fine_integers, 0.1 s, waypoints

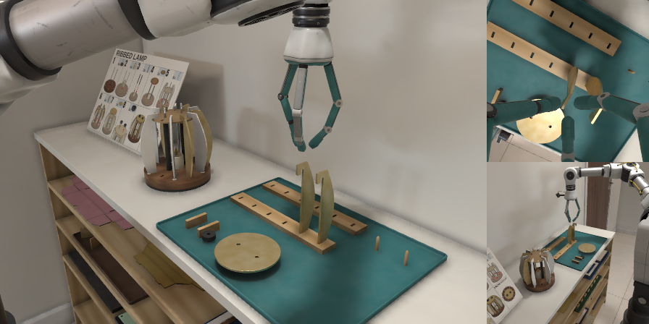R 572 -252 208, 0 0 -100, 3 -100 0, 17, tips 0 -15 199, 13 7 199, -12 7 199. Base. Camera 59 -779 478, 54 75 -39, 81 -58 -1
57174,-25180,20795,-31378,-456,-16,1680,0,-1535,19921,1303,697,19911,-1231,720,19922,0,0,0

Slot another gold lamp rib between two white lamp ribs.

57199,-25476,19581,-31385,-895,-11,1637,0,-1590,19916,1223,712,19902,-1242,719,19917,3,34,-2
